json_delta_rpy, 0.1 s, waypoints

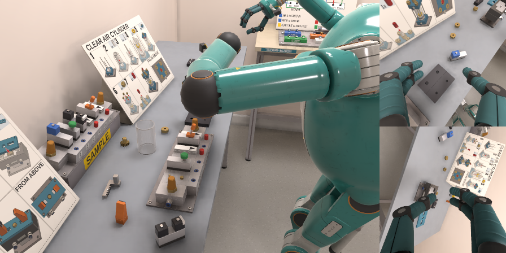R 455 -355 1074, 59 48 -65, 41 51 75, 26, tips 0 -22 145, 12 21 147, -12 21 147. L 480 40 976, 52 -40 -76, -58 -81 3, 78, tips 0 48 145, 12 -47 146, -12 -47 146. Base. Camera 60 968 1438, 38 -76 -53, -90 -45 0

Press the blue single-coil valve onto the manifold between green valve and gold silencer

{"right": {"position": {"x": -0.7, "y": -0.3, "z": 0.8}, "rotation": {"roll": -0.2, "pitch": -0.2, "yaw": 0.5}, "thumb": {"thumb_x": 0.0, "thumb_y": 0.2, "thumb_z": 0.0}, "index": {"index_x": 0.0, "index_y": -0.8, "index_z": -0.9}, "middle": {"middle_x": 0.0, "middle_y": -1.4, "middle_z": 0.0}}, "left": {"position": {"x": 16.1, "y": -67.3, "z": -0.2}, "rotation": {"roll": 2.0, "pitch": 1.0, "yaw": 13.0}, "thumb": {"thumb_x": 0.0, "thumb_y": 0.3, "thumb_z": -0.1}, "index": {"index_x": 0.0, "index_y": -0.3, "index_z": 0.0}, "middle": {"middle_x": 0.0, "middle_y": -0.8, "middle_z": -0.1}}, "base": {"forward": -0.4, "left": 0.2, "turn_left": 0.0}}
